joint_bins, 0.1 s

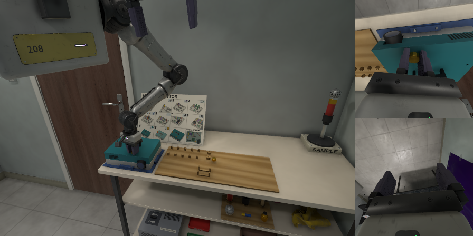R joints 100 14 -81 104 -82 91 -23, 437 50 651, 5 14 -99, 91 40 11, 94. L joints 15 51 -115 115 -5 -63 -156, 12 243 98, 0 0 -100, -99 -11 0, 22. Torso joints 693. Base. Camera 702 -264 640, -56 72 -41, 80 60 -4

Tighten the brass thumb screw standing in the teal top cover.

128 128 128 128 128 128 128 255 128 128 128 128 128 128 128 101 128 128 128 128
